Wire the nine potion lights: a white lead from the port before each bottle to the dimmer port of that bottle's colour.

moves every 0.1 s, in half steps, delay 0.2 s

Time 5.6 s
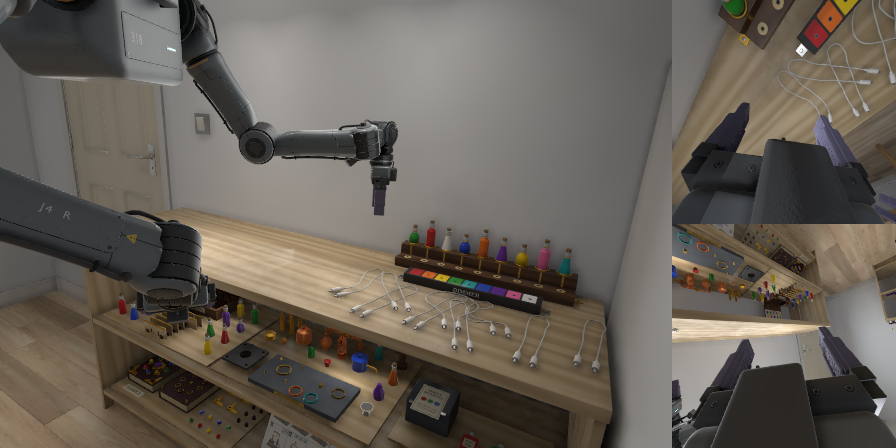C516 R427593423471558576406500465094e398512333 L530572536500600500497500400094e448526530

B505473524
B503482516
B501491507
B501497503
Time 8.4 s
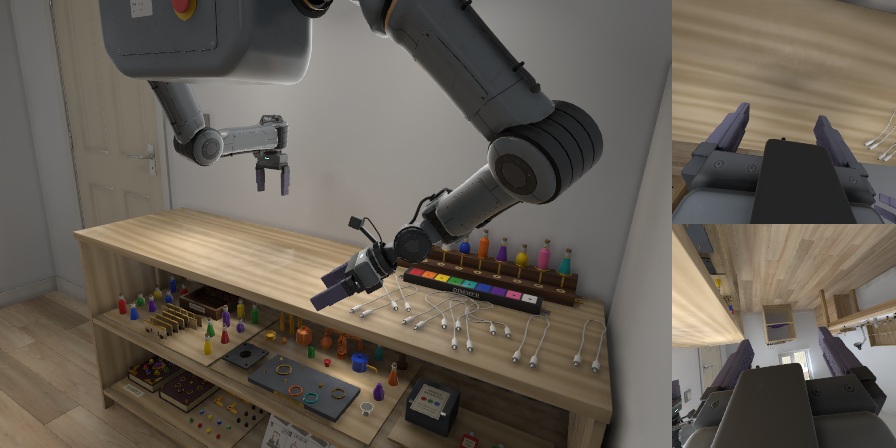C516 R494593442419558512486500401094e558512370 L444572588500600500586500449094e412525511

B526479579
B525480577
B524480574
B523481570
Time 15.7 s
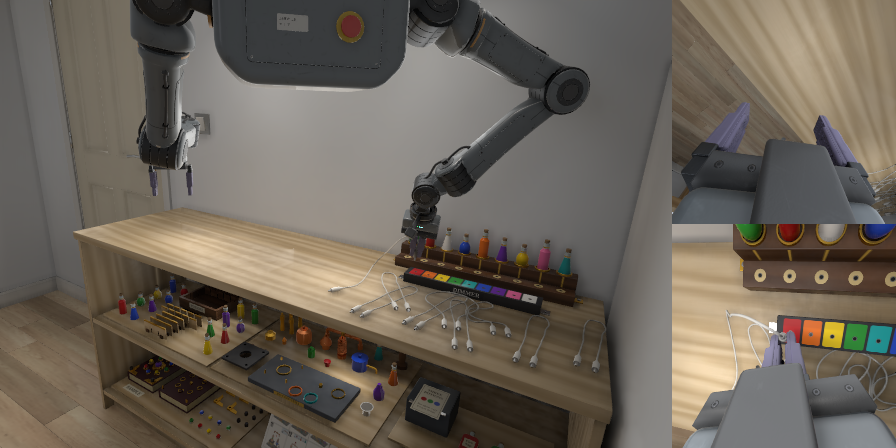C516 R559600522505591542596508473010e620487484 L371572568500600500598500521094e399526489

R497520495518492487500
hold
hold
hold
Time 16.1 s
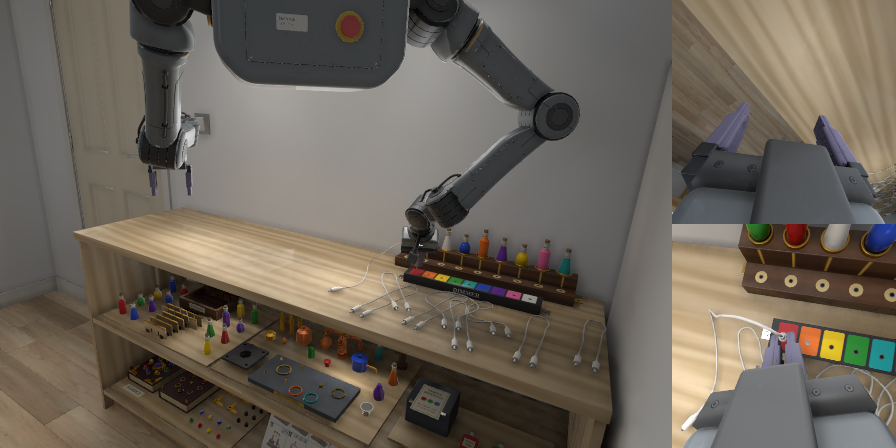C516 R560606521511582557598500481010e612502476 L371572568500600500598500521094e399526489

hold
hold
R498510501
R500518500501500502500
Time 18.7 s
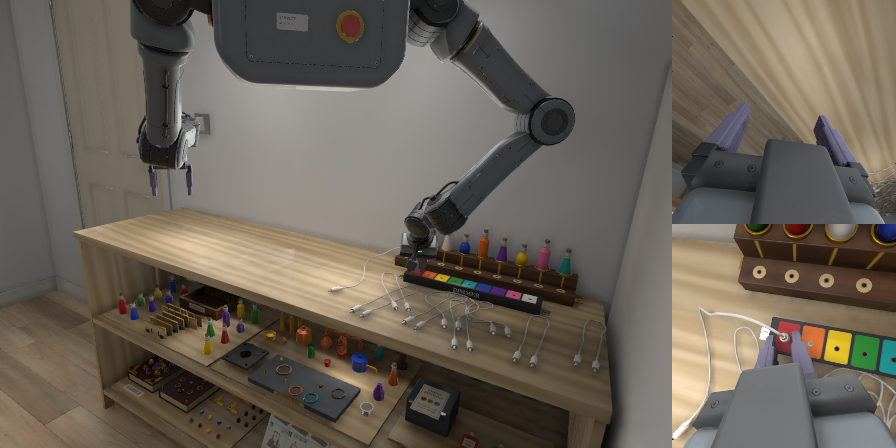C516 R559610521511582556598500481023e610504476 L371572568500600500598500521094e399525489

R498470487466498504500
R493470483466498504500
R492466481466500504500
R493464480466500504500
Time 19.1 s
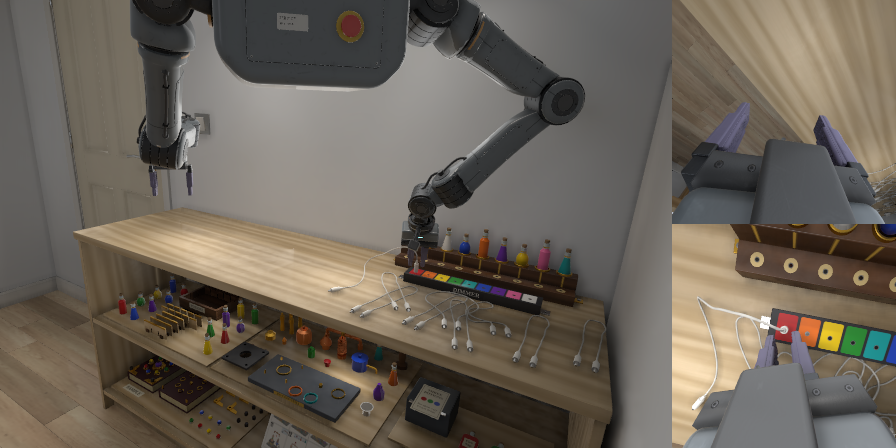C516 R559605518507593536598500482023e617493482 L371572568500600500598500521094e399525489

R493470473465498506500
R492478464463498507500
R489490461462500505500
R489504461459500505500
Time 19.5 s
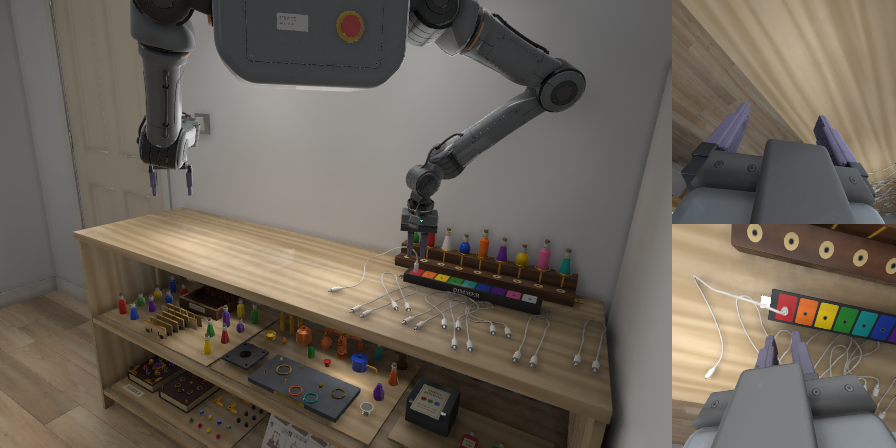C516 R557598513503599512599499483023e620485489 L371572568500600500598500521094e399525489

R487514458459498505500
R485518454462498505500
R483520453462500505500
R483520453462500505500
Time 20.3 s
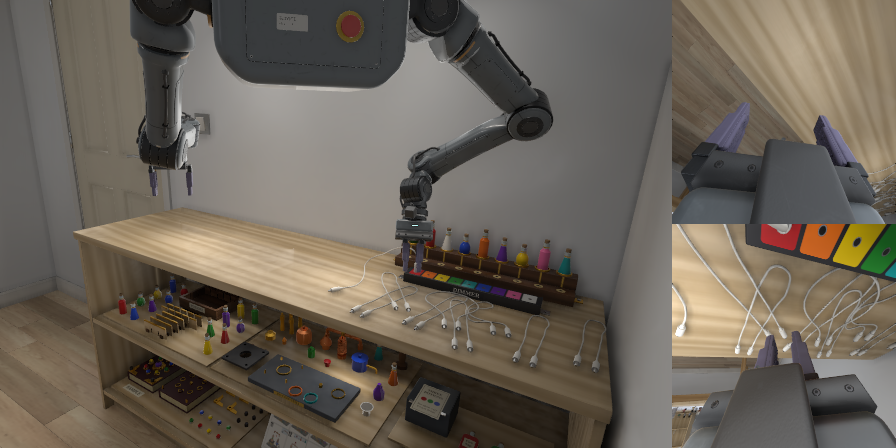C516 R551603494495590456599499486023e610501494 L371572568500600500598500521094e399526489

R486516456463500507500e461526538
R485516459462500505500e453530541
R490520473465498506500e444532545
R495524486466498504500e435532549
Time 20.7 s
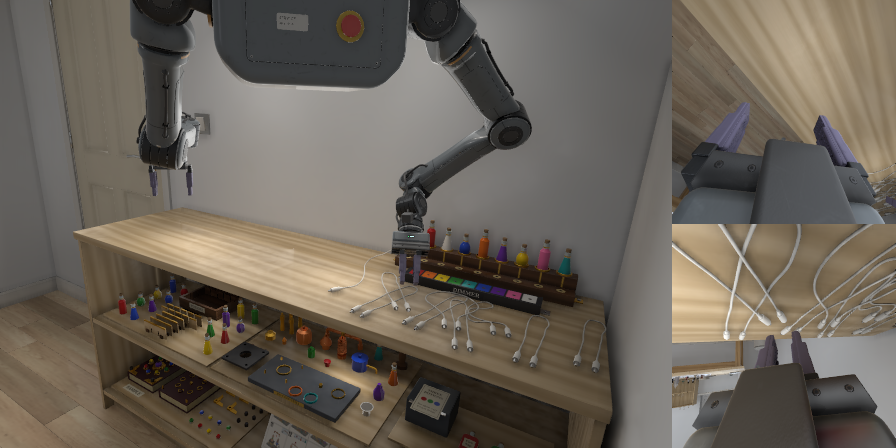C516 R547606483491573432599500487023e602508502 L371572568500600500598500521094e399525489

R498524497478498504500e448522537
R500520500e472512520
R504512499
hold
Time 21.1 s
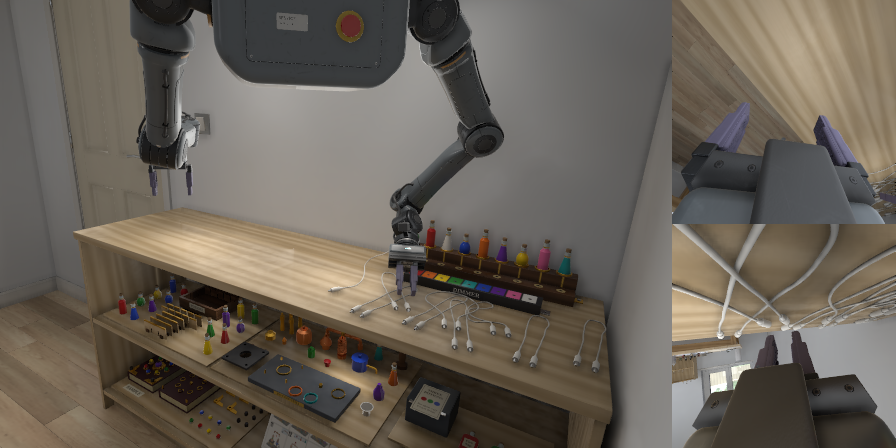C516 R546611481490558419599501488023e590514512 L371572568500600500598500521094e399525489

hold
hold
hold
R500504490
R502510482499498498500e497502502
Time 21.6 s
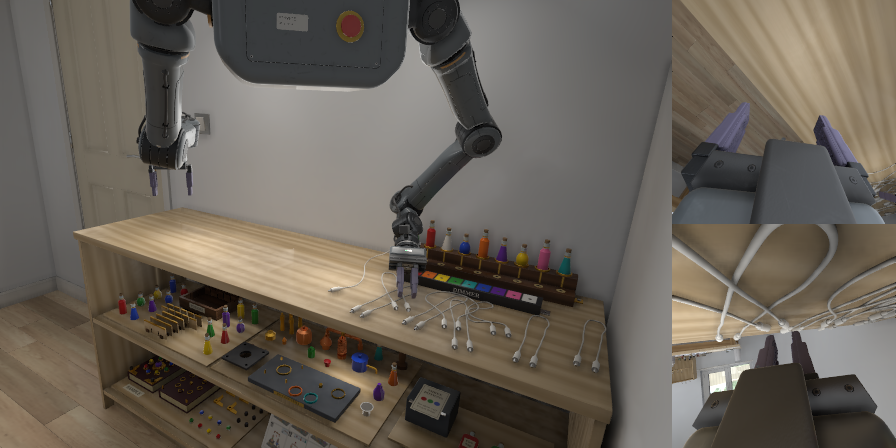C516 R546612481490558419599500488023e589514513 L371572568500600500598500521094e399525489

R501514484e490502507
R499518496e487504509
R500518500e487504509
R500514500e490502507
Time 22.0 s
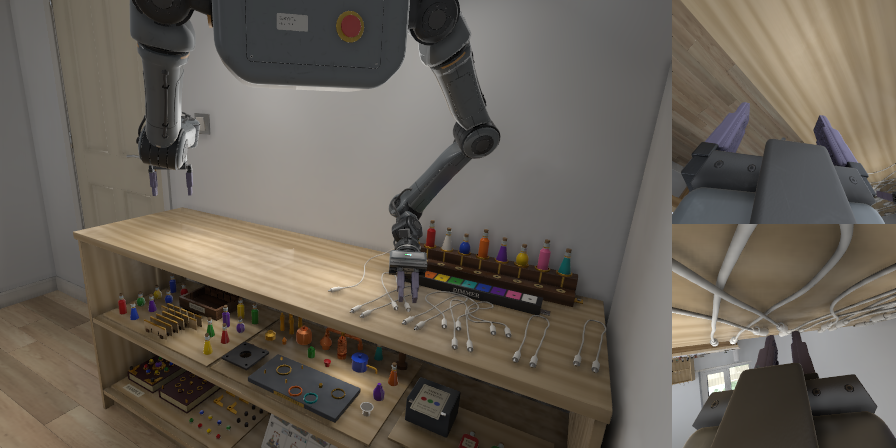C516 R547615478491557419599500489023e588515513 L371572568500600500598500521094e399526489

Re495500503
R500502500
hold
hold
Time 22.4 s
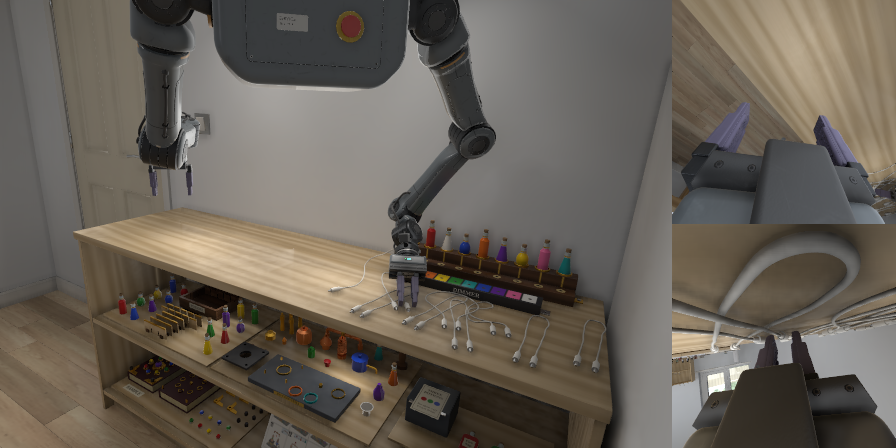C516 R547617478491557419599500489023e586515515 L371572568500600500598500521094e399526489

R500500500500500500477
hold
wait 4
R500496500503500500500
R502480499516502498500
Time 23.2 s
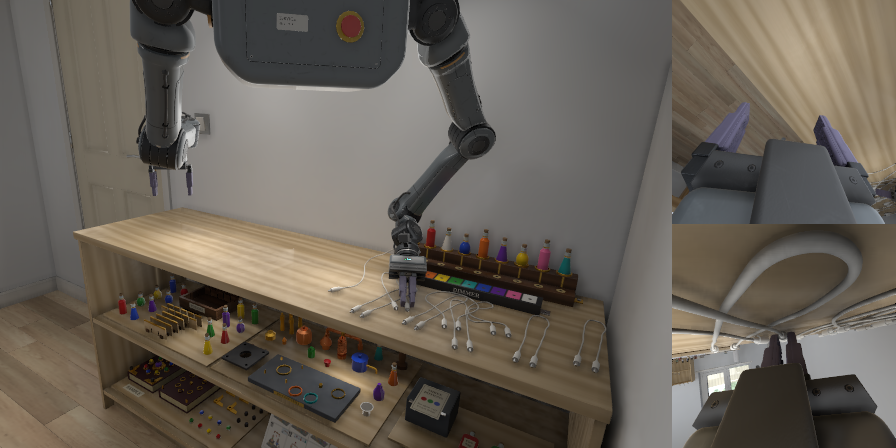C516 R547617478491557419599500489011e585515515 L371572568500600500598500521094e399526489

R504462502530502493500
R511454512537502493500
R513452525536502496500
R518454536535502494500
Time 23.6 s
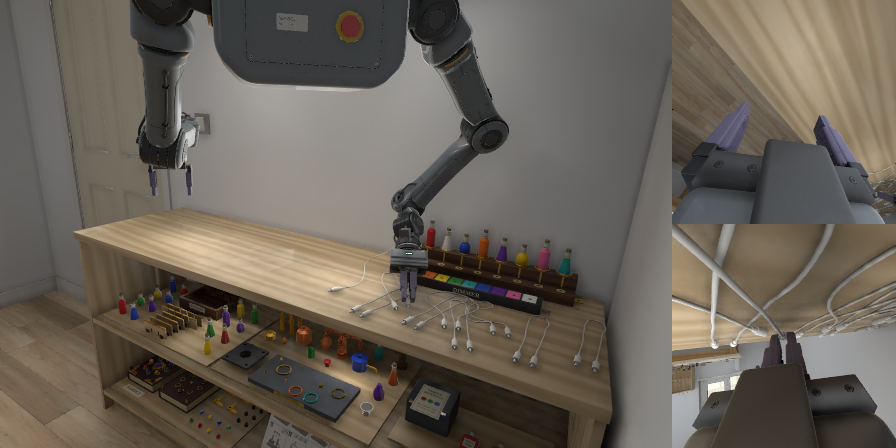C516 R547613478492567426599499488011e595510512 L371572568500600500598500521094e399525489

R521456544535502494500
R521458544535502494500
R524462544537504493500
R524468544538502495500
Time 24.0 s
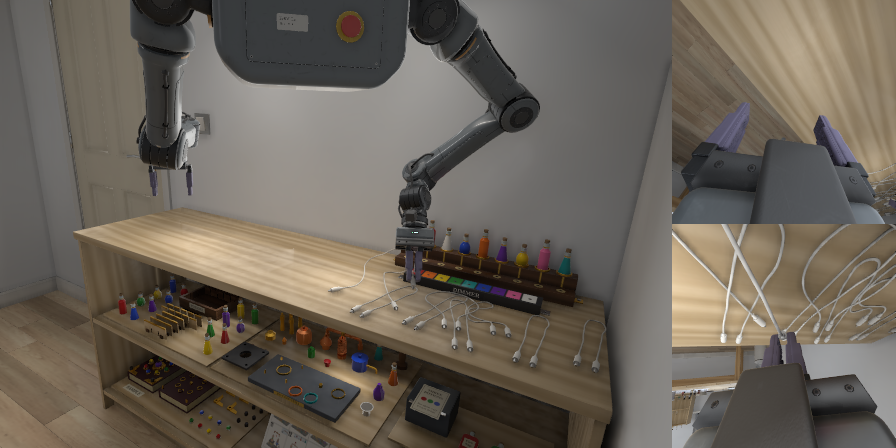C516 R551603486495585448599498486011e608496508 L371572568500600500598500521094e399526489

R525470546538502495500
R526476550537502493500
R527482552535502494500
R526490550536502496500
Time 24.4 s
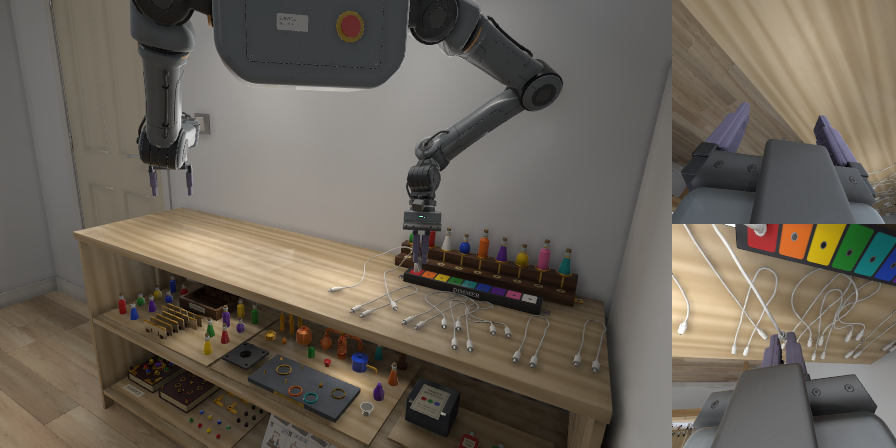C516 R556596494498596471599498484011e617483504 L371572568500600500598500521094e399526489

R525498549538502495500
R523508545537502493500
R523518543537502493500
R520528538538502495500
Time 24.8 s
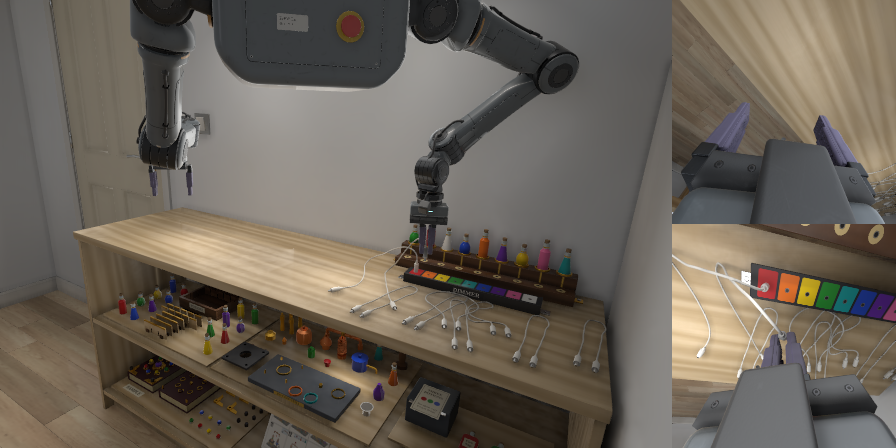C516 R562592507502600502598498482011e621474500 L371572568500600500598500521094e399526489

R517532530536502496500
R511534519535502494500
R510532510534502493500
R506532501534502493500e468586483
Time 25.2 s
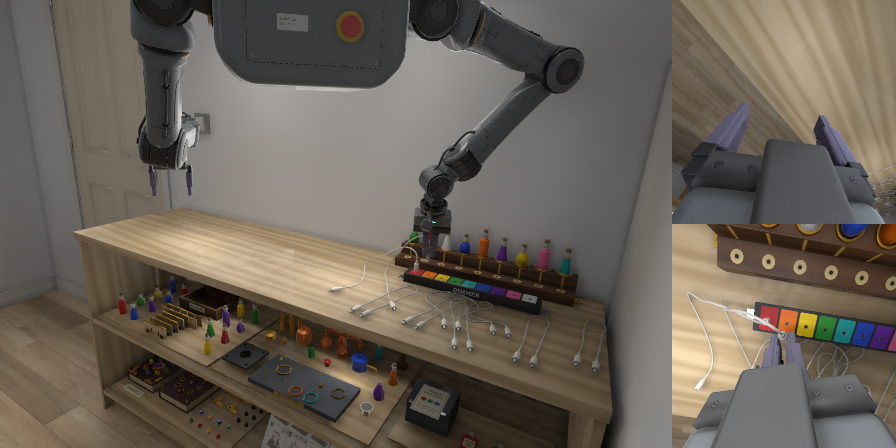C516 R566598515507596528598499479011e621477496 L371572568500600500598500521094e399526489

R500534497537502493500
R497526495529500496500
hold
R500502500503500498500
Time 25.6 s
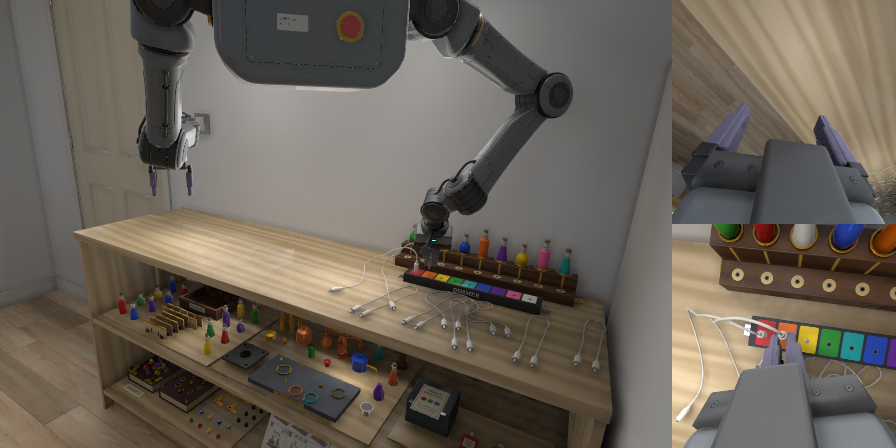C516 R568604517513585552597500477011e615494492 L371572568500600500598500521094e399526489

R498502501502500499500
hold
hold
hold
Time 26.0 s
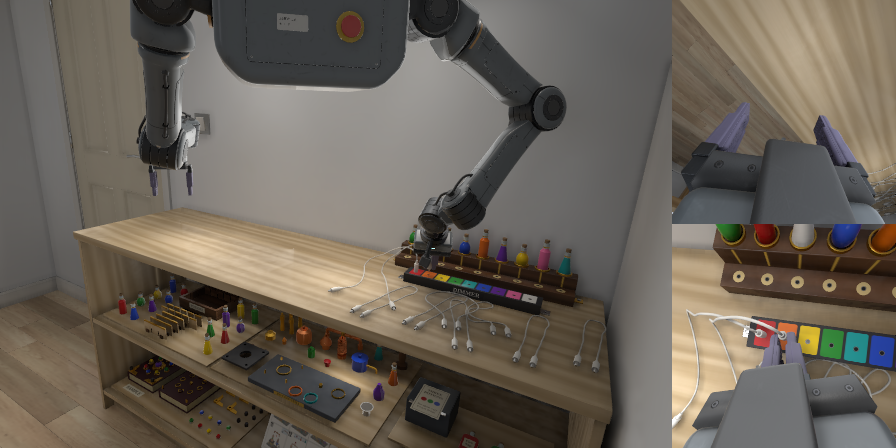C516 R568606516514581557597500477011e613499490 L371572568500600500598500521094e399526489

R497508500
R499514498
R499516498
R500516500
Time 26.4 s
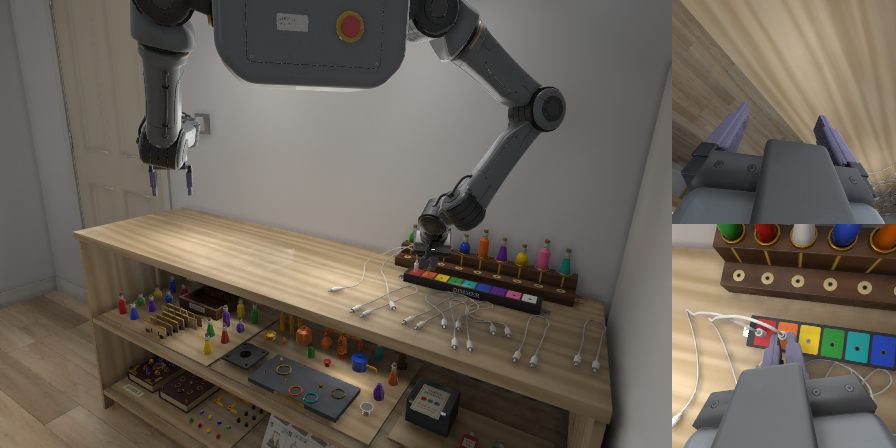C516 R568607516514581557597500477011e612499490 L371572568500600500598500521094e399526489

R499516498
R499516498
R498518497
R499520496496498501500
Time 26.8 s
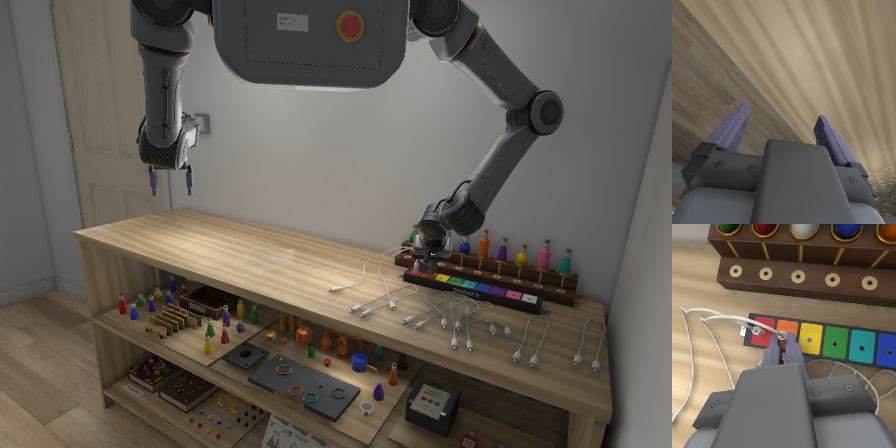C516 R568609515514581558597500477011e611501489 L371572568500600500598500521094e399525489

hold
R498512497
R499506498
R498498501
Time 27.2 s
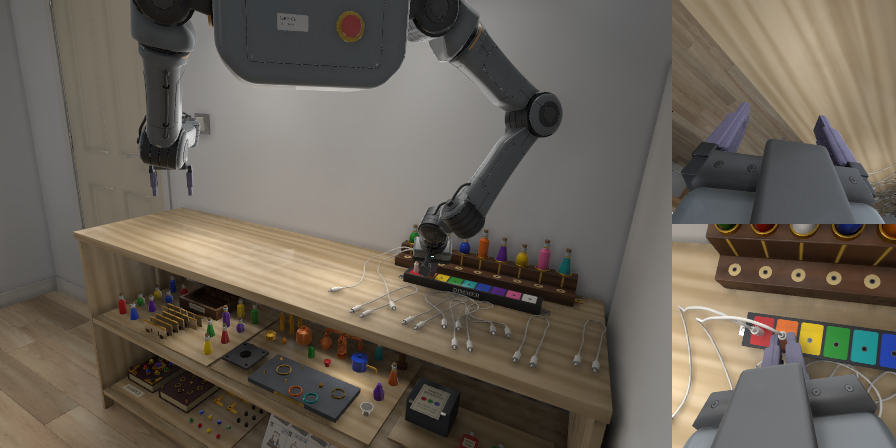C516 R568610516513580558597500477011e611502489 L371572568500600500598500521094e399526489

hold
R498496501
hold
hold
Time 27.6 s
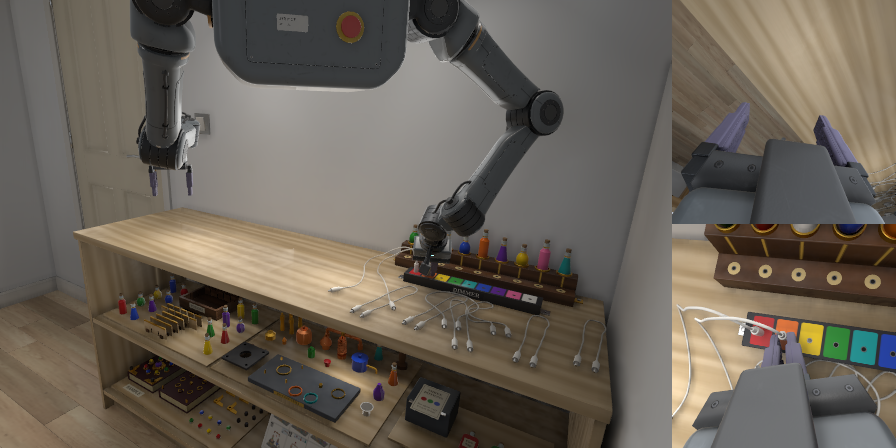C516 R568610516513582556597500478011e611501490 L371572568500600500598500521094e399526489

R500496500501500502513
hold
hold
R498496501502500499500
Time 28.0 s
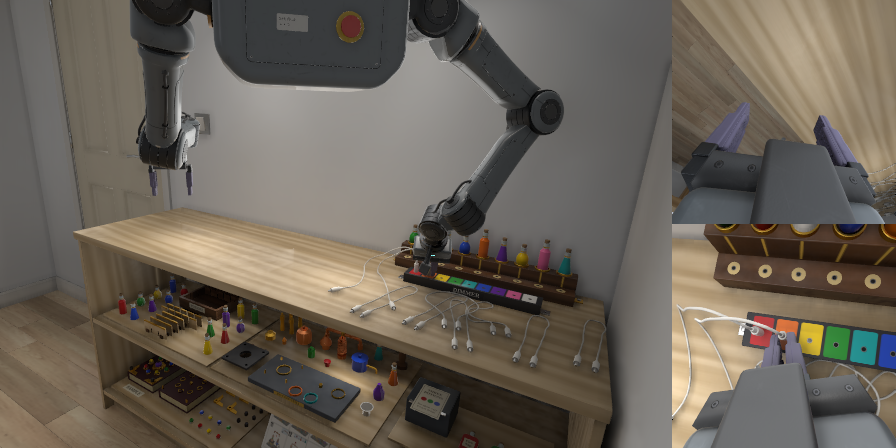C516 R568610516513582556597500478011e612501490 L371572568500600500598500521094e399526489

hold
hold
R500494493493502505500
R498478487478506511500
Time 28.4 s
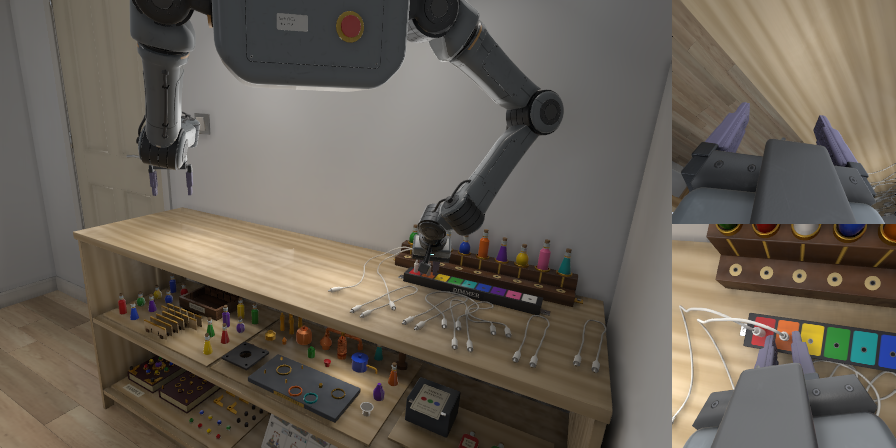C516 R567610516513581557597500477024e612501490 L371572568500600500598500521094e399526489

R493462483469508515500
R480456480466508517500
R466458473466508517500
R455460471466508517500
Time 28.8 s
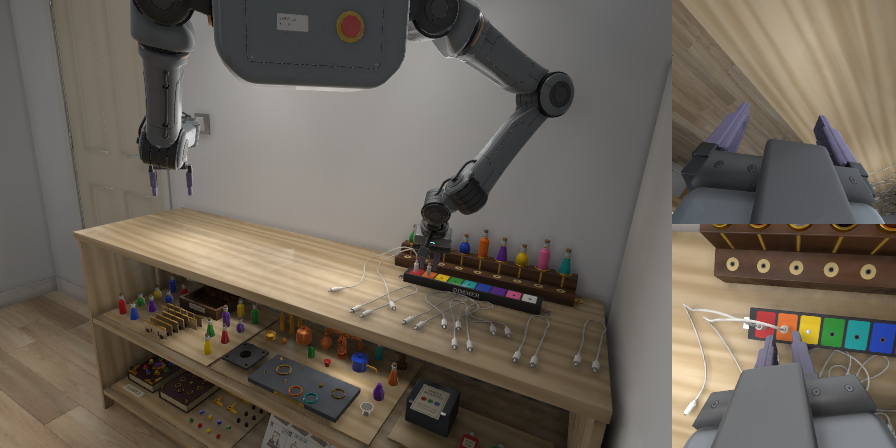C516 R566604513508591542596504473024e617491492 L371572568500600500598500521094e399526489

R448470468464508518500
R448484466464508518500
R450498462464510516500
R448508458464510516500
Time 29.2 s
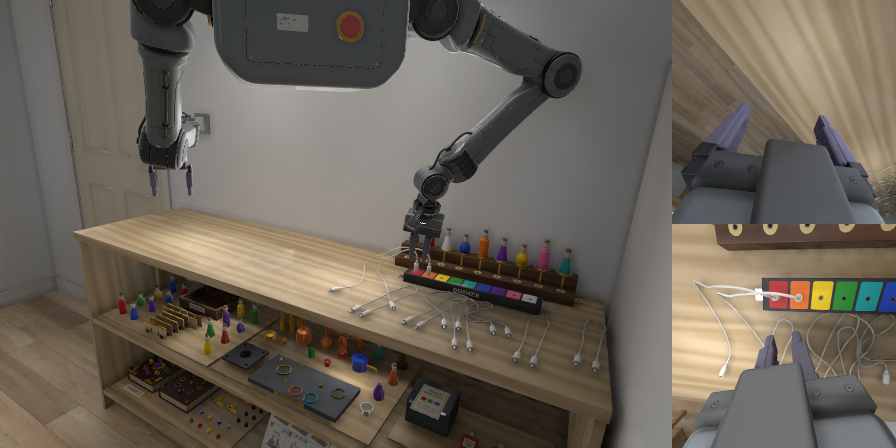C516 R556597507497598517593509465024e621478496 L371572568500600500598500521094e399526489

R447514457463508517500
R446516455463508517500e477538524
R444518456466508517500
R445518458466508517500
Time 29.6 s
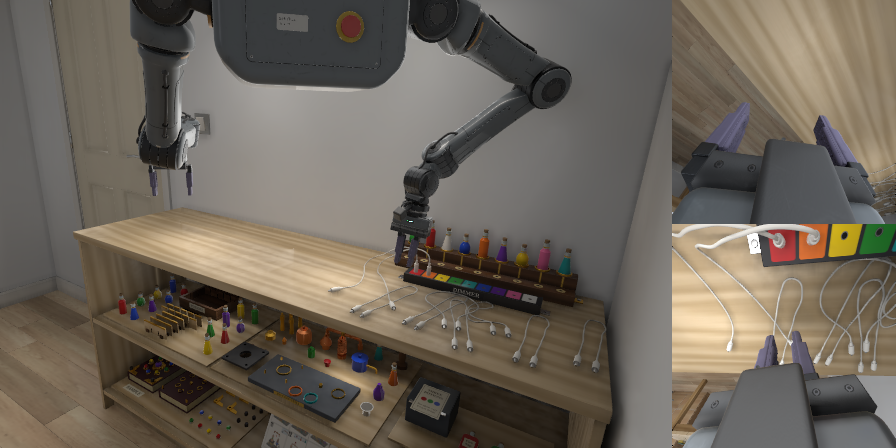C516 R544599498485598491589510456024e618483500 L371572568500600500598500521094e399526489

R446516455466508517500
R444516456466510517500
R444516456466510517500
R444514456467508516500
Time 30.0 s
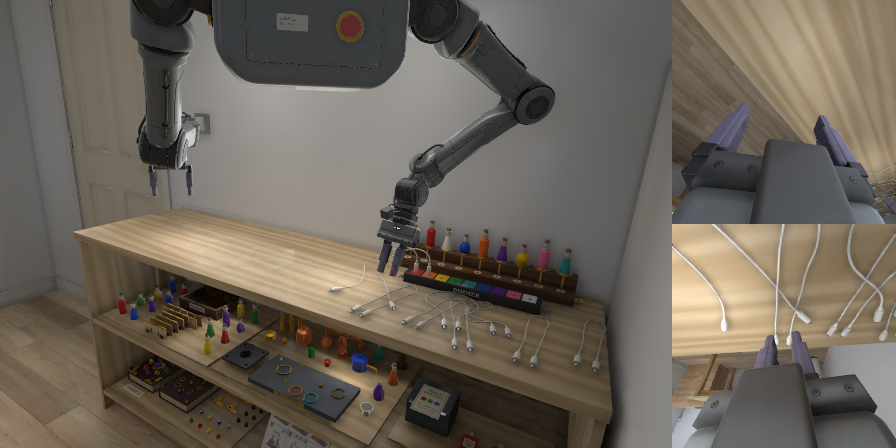C516 R532602488471590468585509448024e612493503 L371572568500600500598500521094e399526489

R444512456467508516500
R444514456466508517500
R454518464466508517500
R470524479467508516500
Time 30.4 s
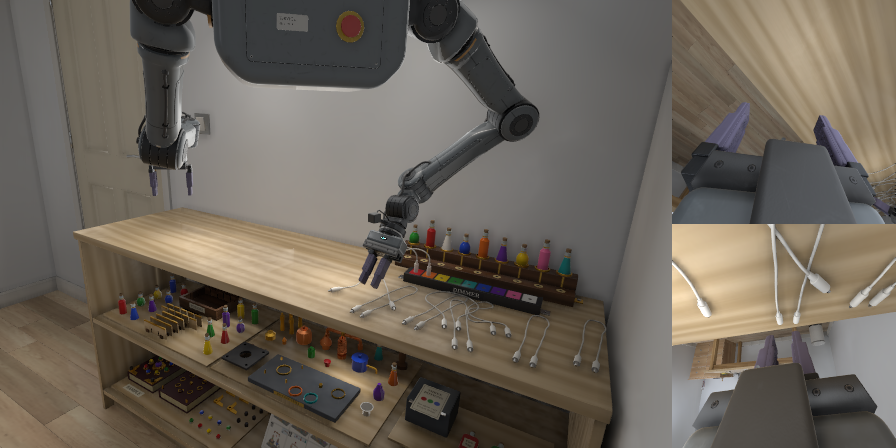C516 R520606478457575449580505440024e605503504 L371572568500600500598500521094e399526489

R486526490474506511500
R495522496487504507500
R499516498
R502508499
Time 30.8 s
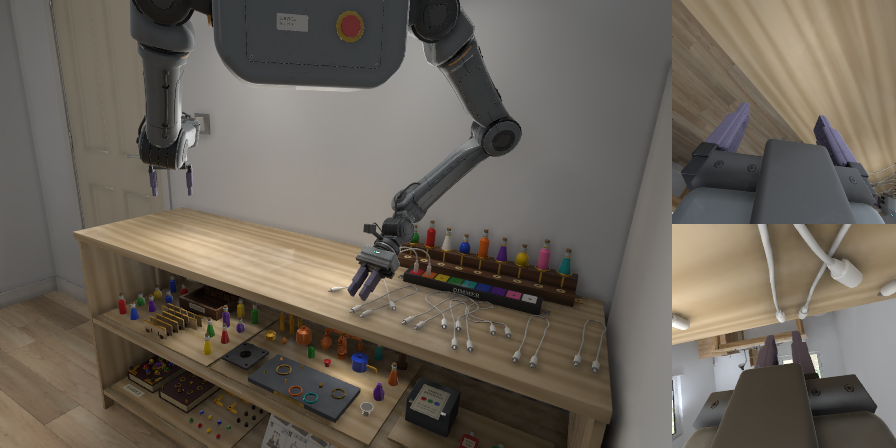C516 R514610474448558438577500436024e597512504 L371572568500600500598500521094e399526489

hold
hold
R503514500502504499500e497502502
R503526500502506499500
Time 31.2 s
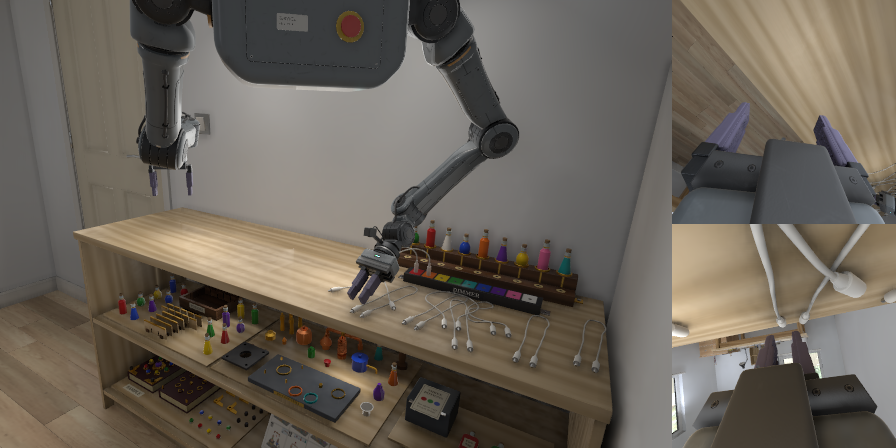C516 R514612474447557437576500435024e595514504 L371572568500600500598500521094e399526489

R502526499500504500500
R500522500
R500512500
hold
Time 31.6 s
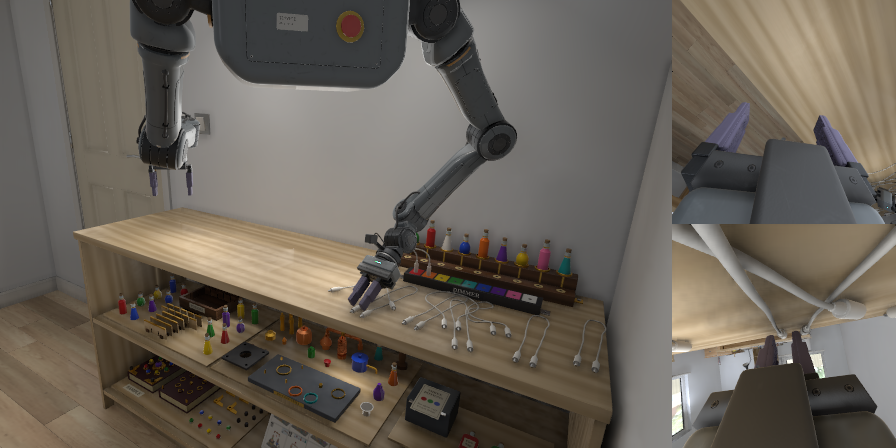C516 R514617474445557439574500433024e594515504 L371572568500600500598500521094e399525489

R500502500
hold
R500502500500500500477
hold
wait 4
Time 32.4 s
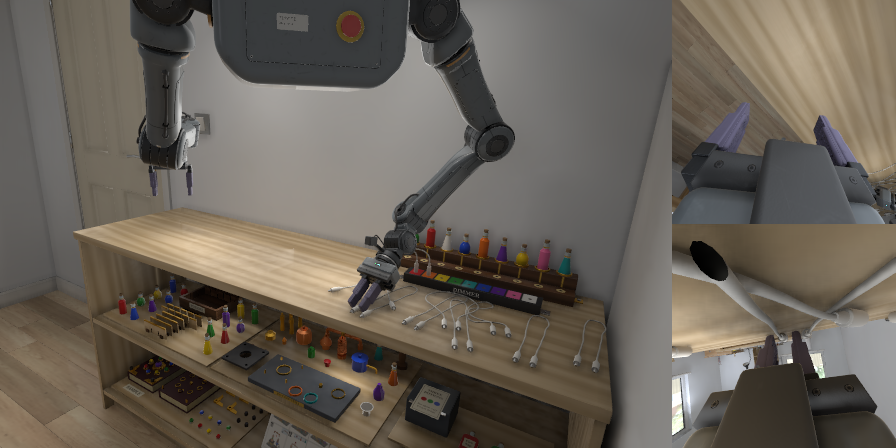C516 R514618474445557439574500433020e593516504 L371572568500600500598500521094e399525489

R500498500503500498500
R501478502516496491500
R509454506527492486500
R531446519533492484500
